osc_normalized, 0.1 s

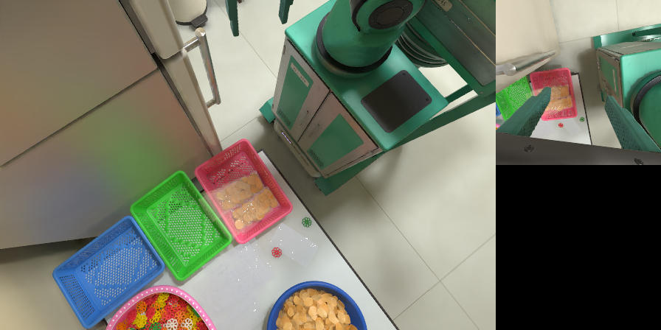R 467 -166 618, 3 6 -100, -95 32 -1, 90. Camera 709 133 1088, -11 -15 -98, -81 58 0

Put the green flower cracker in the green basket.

[0.058, 0.099, 0.010, -0.019, -0.031, 0.118, -0.34]
